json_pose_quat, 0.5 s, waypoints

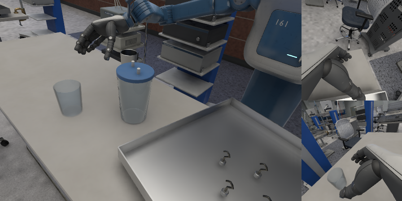R 726 -530 234, 66 29 -70, 41 -91 1, 122, tips 21 -4 177, 30 140 179, 6 140 178, -18 140 173, -39 138 151. L 793 531 101, 69 -32 -65, -2 -90 43, 136, tips 21 15 175, 30 -148 177, 6 -149 178, -18 -150 173, -40 -147 146. Camera 1074 184 547, -58 -57 -58, -74 66 9
{"right": {"position": [0.726, -0.530, 0.234], "rotation": [0.075, -0.900, -0.197, -0.382], "gripper": 0.122, "thumb": [0.021, -0.004, 0.177], "index": [0.030, 0.140, 0.179], "middle": [0.006, 0.140, 0.178], "ring": [-0.018, 0.140, 0.173], "little": [-0.039, 0.138, 0.151]}, "left": {"position": [0.793, 0.531, 0.101], "rotation": [0.208, 0.905, 0.072, 0.363], "gripper": 0.136, "thumb": [0.021, 0.015, 0.175], "index": [0.030, -0.148, 0.177], "middle": [0.006, -0.149, 0.178], "ring": [-0.018, -0.150, 0.173], "little": [-0.040, -0.147, 0.146]}}

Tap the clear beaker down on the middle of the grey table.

{"right": {"position": [0.789, -0.537, 0.188], "rotation": [0.072, -0.896, -0.234, -0.370], "gripper": 0.123, "thumb": [0.021, -0.006, 0.176], "index": [0.030, 0.139, 0.178], "middle": [0.006, 0.139, 0.178], "little": [-0.039, 0.140, 0.149]}, "left": {"position": [0.793, 0.531, 0.100], "rotation": [0.209, 0.905, 0.071, 0.364]}}
